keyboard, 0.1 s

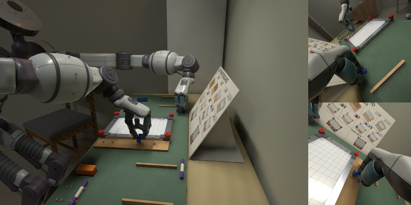R -74 397 724, -1 100 -2, 99 1 -17, 2, tips 21 43 153, 24 74 155, 9 56 78. L 131 427 1059, 0 100 0, 39 0 92, 10, tips 22 -37 153, 23 -79 155, 9 -54 93. Base. Camera 1242, -1 34 94, 100 4 0

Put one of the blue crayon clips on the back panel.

R> d1 f1 x2
